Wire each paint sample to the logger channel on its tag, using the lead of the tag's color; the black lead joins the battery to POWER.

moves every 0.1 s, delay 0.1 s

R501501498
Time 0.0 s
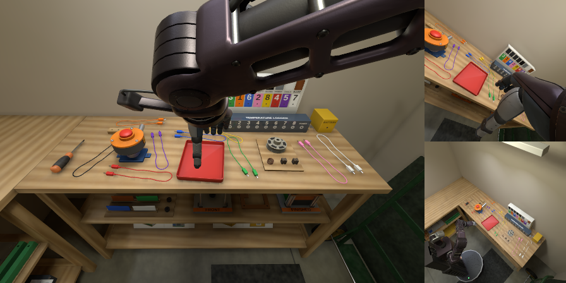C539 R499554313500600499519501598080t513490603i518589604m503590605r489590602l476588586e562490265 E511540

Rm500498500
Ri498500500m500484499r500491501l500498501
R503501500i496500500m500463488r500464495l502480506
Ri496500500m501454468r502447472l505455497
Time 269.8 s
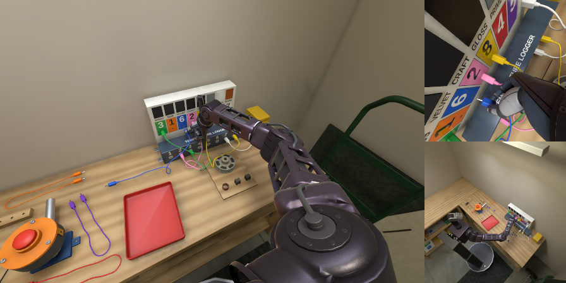C545 R478626390416553508551575542002t511528605i513548606m505538552r492536547l482535543e552583329 E463546

hold
R504501496
R506501491
R508501488
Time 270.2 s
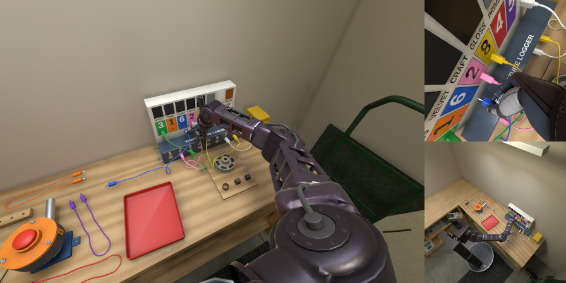C545 R479626389416553508551575542002t511528605i513548606m505538552r492536547l482535543e553583328 E463546

R508502489
R505502493
R502502498
hold
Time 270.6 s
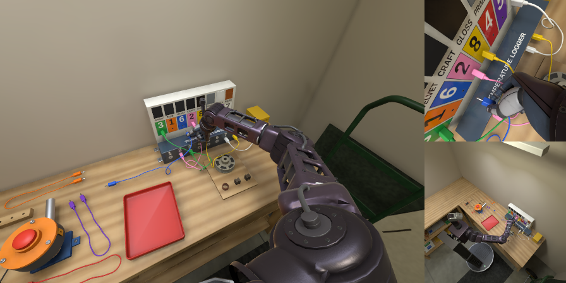C545 R481626385416553508551575542002t511528605i513548606m505538552r492536547l482535543e558583327 E463546

hold
hold
R502501494501494497500
R503501487503488494500
R503501481505482491500
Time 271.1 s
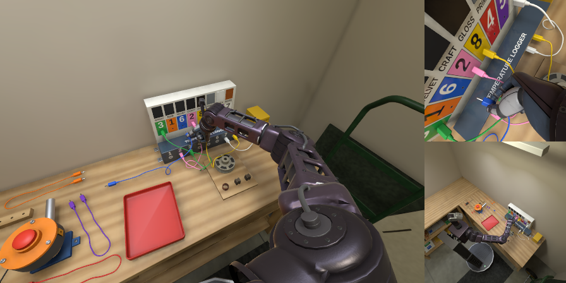C545 R481626383417555504551573546002t511528605i513548606m505538552r492536547l482535543e559583327 E463546

R503501478507479489500
R501504479508478488500
R499507482509478488500
R496511484509477489500
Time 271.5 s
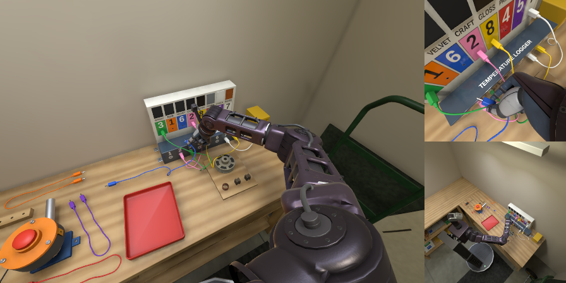C545 R481627374428568488545559567002t511528605i513548606m505538552r492536547l482535543e562581327 E463546

R495513486509478490500
R496513485510478490500
R499511483511478491500e496499502
R503510479512478492500
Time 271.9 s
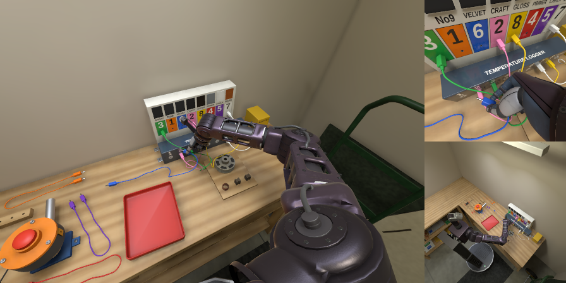C545 R480632367445581478528542586002t511528605i513548606m505538552r492536547l482535543e562581326 E463546

R506508476513479492500
R508507473513479493500
R509506472514478494500
R509506471515478495500
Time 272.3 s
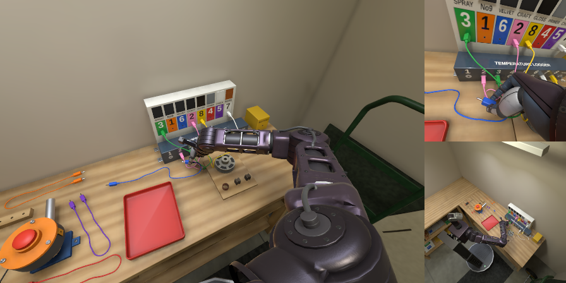C545 R482635356461590480502523597002t511528605i513548606m505538552r492536547l482535543e566580325 E463546

R509508471514480496500
R508515475512483497500
R507523481510486498500
R505530490506492500500
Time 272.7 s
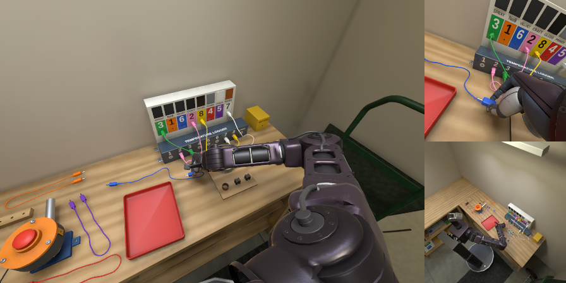C545 R486639345471595489476504597002t511528605i513548606m505538552r492536547l482535543e573580322 E463546

R502533497
R501529501e486516500
R501521501
R501512501
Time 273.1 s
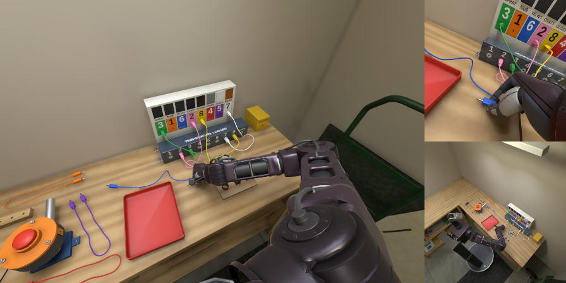C545 R487651343471595491472500596002t511528605i513548606m505538552r492536547l482535543e573585320 E463546

hold
hold
hold
hold
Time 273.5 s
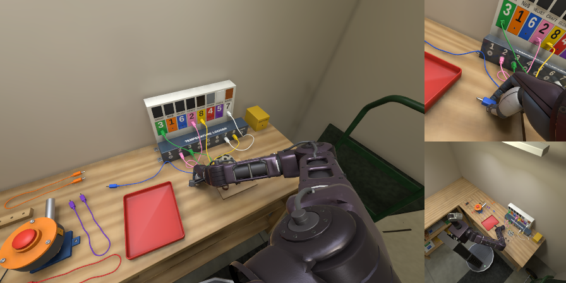C545 R487652343471595491472500596002t511528605i513548606m505538552r492536547l482535543e572586319 E463546

Rt501506498i501494498
Rt501500500i500499500
Rt500498500i500502500
Rt500496500i500504500
Rt500491500i499511499m500500502r500500501l500500501
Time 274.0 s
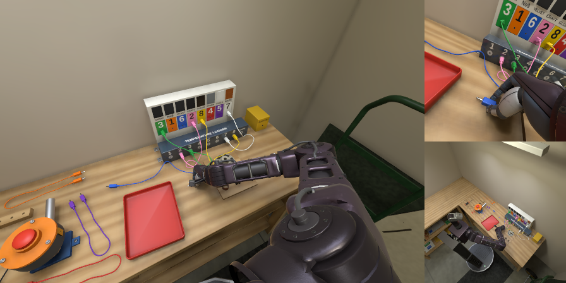C545 R487652343471595491472500596005t511525605i513550607m505538552r492536547l482535543e572586319 E463546

Rt501493500i499509499m500497504r500500503l501498502
Rt501498499i499505499m500499504r500499503l500498504
Rt501502499i500500499m500500506r500498505l500499502
Ri500499500m500500505r500499503l500500502
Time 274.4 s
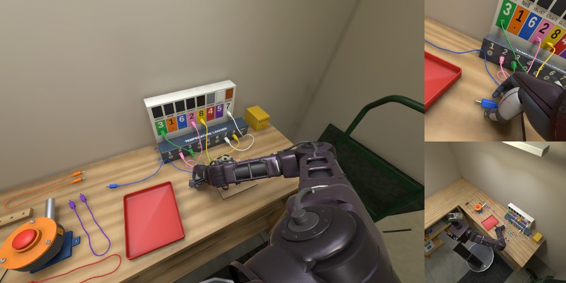C545 R487652343471595491472500596015t512520605i512558605m505536556r492535550l482533546e572586319 E463546

Rm500500504r500500503l500501503
R502497501r500500502
R505488502m500500502l500500501
R509482504499498502500r500500501l500500501
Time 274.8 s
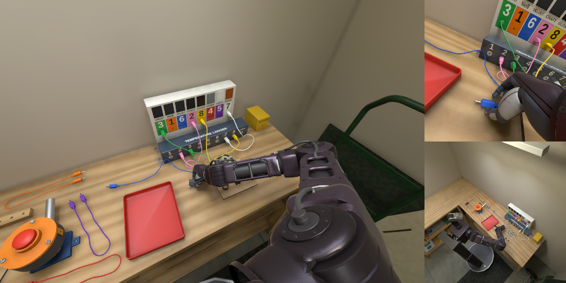C545 R487651343471595491472500596013t512521604i512558606m505536561r492535554l482534549e572585319 E463546

R512484505498496507500r500500501
R513491506496494513500
R512499506494493517500r500499501l501499501
R510504505493492516500
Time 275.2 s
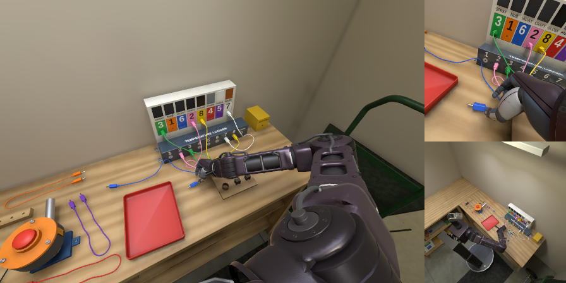C545 R491645345460590485466500594013t512521604i512558606m505536562r492534555l482534549e579579319 E463546

R508506504494494513500
R505505503496496509500
hold
hold
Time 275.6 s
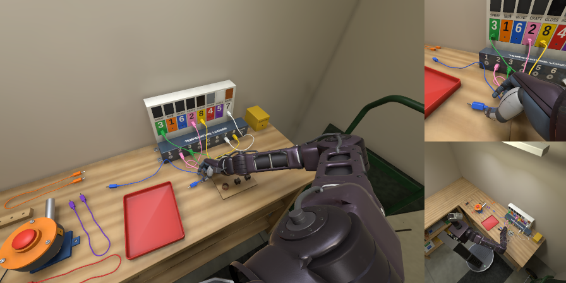C545 R493645346447581476459500591013t512521604i512558606m505536562r492534556l482533550e582577317 E463546

R501502501
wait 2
R500504502498494503500
R498506503497489505500
R497506505496487507500
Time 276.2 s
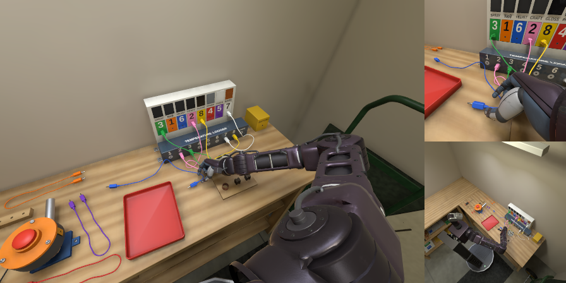C545 R493646346447580474456501590013t512521604i512558606m505536562r492534556l482533550e582576318 E463546

R496505505496487507500
R496507504496487506500
R497509502496488505500
R496511498497493503500
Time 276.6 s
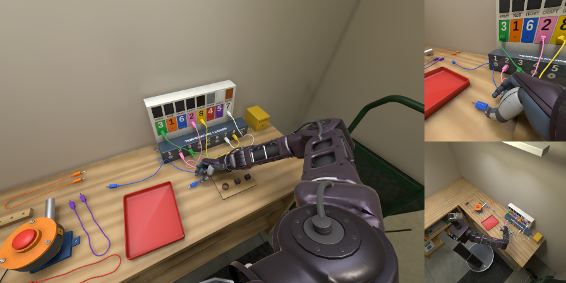C545 R491647346445573460440500580013t512521604i512558606m505536562r492534556l482533550e573571325 E463546

R494513495499497501500
R493515494
R493514495
R496509498
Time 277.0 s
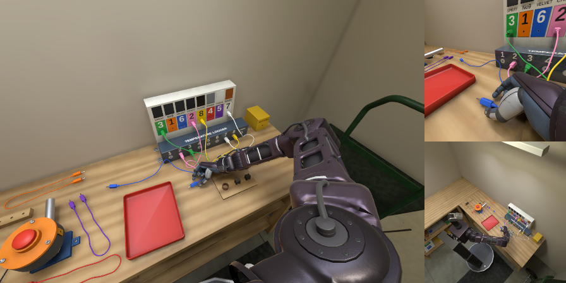C545 R488651344447571454435500576013t512521604i512558606m505536562r492534556l482533550e568574327 E463546

R499504500
R501503501
Ri500499500
hold
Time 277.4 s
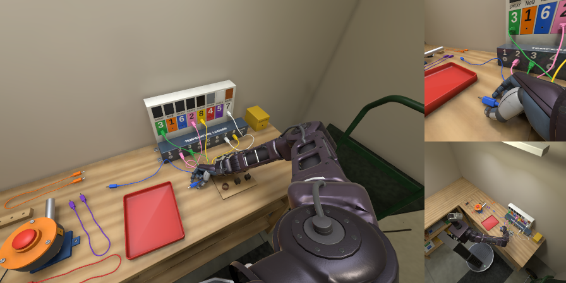C545 R487653343447571454435500576013t513521604i513558606m505536562r492534556l482533550e567576327 E463546

Rt500501501i500497500
Rt500504501i501494500
Rt500505500
Rt499506500i500494500
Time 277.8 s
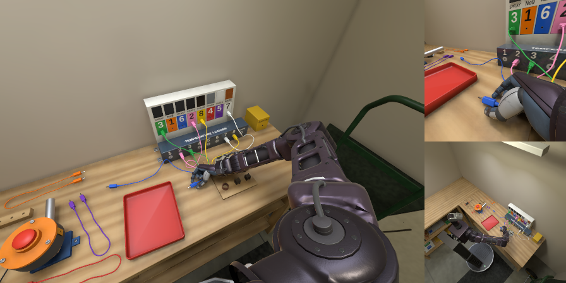C545 R487653343447571454435500576010t513522605i513555606m505536562r492534556l482533550e567576327 E463546

Rt499507500i500494500
Rt498501500i500493500
Rt499506498i501493498
Rt500512496i502488496m500500498r500500498l500500499
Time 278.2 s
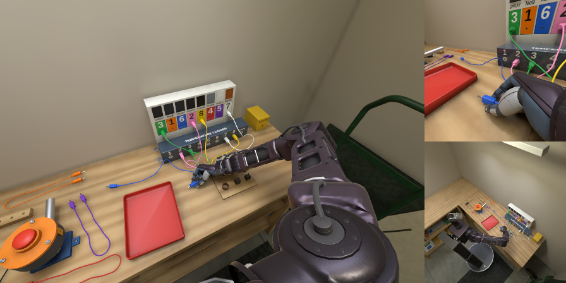C545 R487653343447571454435500576004t514526606i513550607m505536562r492534556l482533550e567576327 E463546

Rt501517495i503485494m500500497l500500498
Rt500517495r500500497
Rm500500497l501500498
Rm500500497r500500498l501500498
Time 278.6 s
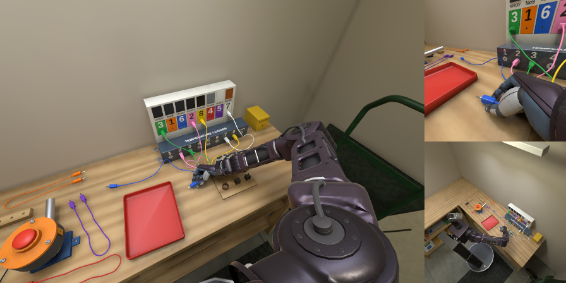C545 R487653343447571454435500576002t514527605i514548606m505536560r492534553l482533548e567576327 E463546

Rr500500498
Rm500500497r500500498l500500498
hold
R500499503500501500500t501519494i502482493m500500497r500500498l500500498
R500486504499502500500t501523491i503479490r500501498
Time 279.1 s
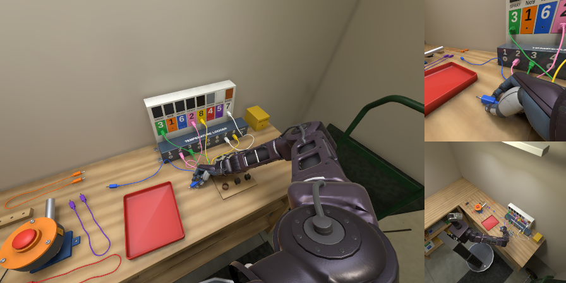C545 R487653343447571454435500576002t514527605i515548606m506536555r492533551l482533546e567576327 E463546

R499474507498506498500t501519494i503482493m500501498l500501498
R497473513495514496500t501513496i502488496r500501498
R496477519493521494500m500501499
R495480522491524493500t502516495i503485494r499501499l500501499
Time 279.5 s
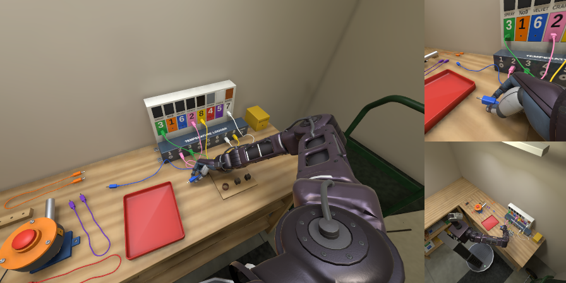C545 R486645345444571457443505582002t512527605i513548606m506537553r492534548l482534544e571570327 E463546

R495482522490525493500t502518494i503483493
R495483521489525494500t503520493i503481492r500501499e497501501
R495483521489525496500t503522492i503480491r500501499e492500504
R494483521489525497500t504523491i504479490e488498507
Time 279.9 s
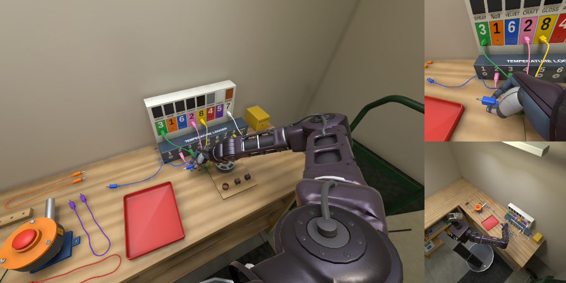C545 R483637353438572468476521595002t511528605i513548606m506538553r491535547l482535543e573568326 E463546

R495484521488524497500
R495483521488524498500
R495483521488525500500
R497485518488525501500
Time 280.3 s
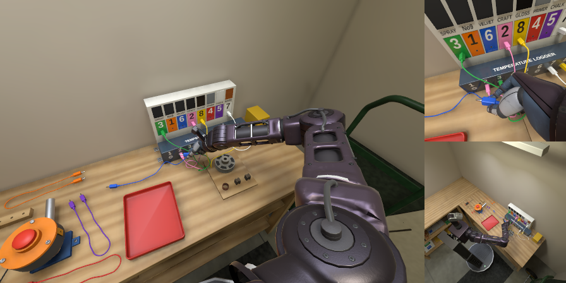C545 R481628362431570480511537592002t510528605i514547606m506538553r492536547l482535543e570567328 E463546

R499485517488525502500
R503486515488524503500
R505488515488524504500
R505492516489524505500t504522492i503480491
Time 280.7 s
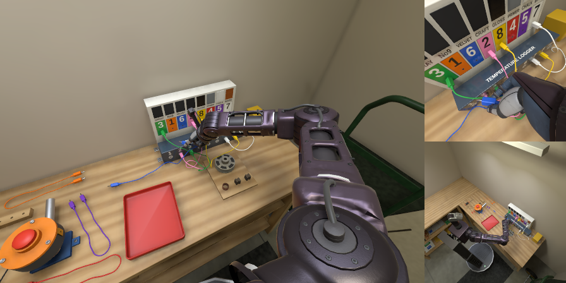C545 R480621369425566494540553575002t510528605i514547606m506538553r492536547l482535543e567566330 E463546

R502495519490525506500
R499498522491525508500t505523491i503479490e479500508
R496502526492524508500
R494507527493520507500
